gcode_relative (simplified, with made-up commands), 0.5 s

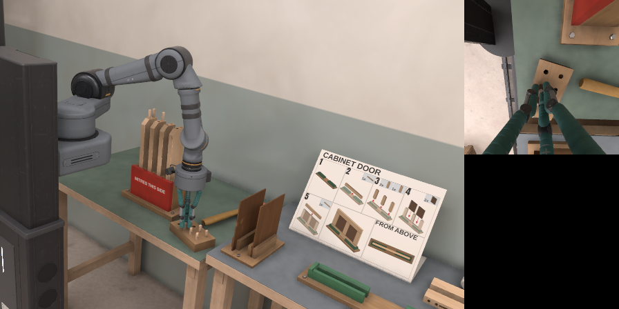R 328 -239 773, 0 0 -100, 70 71 0, 12. Base. Camera -655 -1073 1503, 77 54 -34, 60 -79 12

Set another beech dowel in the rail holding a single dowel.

G91 G1 X-0.7 Y-0.7 Z-1.3 A0.0 B0.0 C0.0 S10.0
